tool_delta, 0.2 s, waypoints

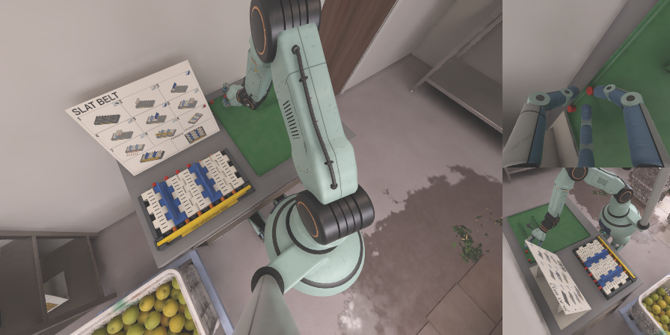R -122 638 654, -54 57 62, 38 82 -43, 27, tips 0 -21 146, 19 11 146, -18 11 146. Base. Head -34 68. Camera 1481, 0 92 38, 100 0 0

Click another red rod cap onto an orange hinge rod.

R499501501500500500501t500500500i500500500m499500500 B500500500 E501500
